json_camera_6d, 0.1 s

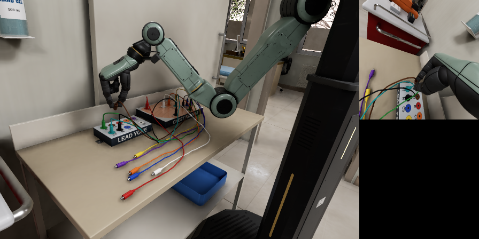R -222 -58 744, -11 89 45, -94 6 -35, 0, tips 17 44 150, 22 69 151, 8 54 76, -13 51 67. Base. Camera 424, 9 -91 -40
{"arm": {"position": [-0.222, -0.058, 0.744], "rotation": [0.331, 0.457, -0.826, -0.937, 0.055, -0.345], "gripper": 0.000, "thumb": [0.017, 0.044, 0.150], "index": [0.022, 0.069, 0.151], "middle": [0.008, 0.054, 0.076], "ring": [-0.013, 0.051, 0.067]}, "base": [0.000, 0.000, 0.000]}

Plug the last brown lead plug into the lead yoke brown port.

{"arm": {"position": [-0.222, -0.067, 0.765], "rotation": [0.119, 0.339, -0.933, -0.991, -0.023, -0.135], "gripper": 0.001, "thumb": [0.020, 0.055, 0.146], "index": [0.023, 0.056, 0.147], "middle": [0.008, 0.054, 0.076], "ring": [-0.013, 0.051, 0.067]}, "base": [0.000, 0.000, 0.000]}
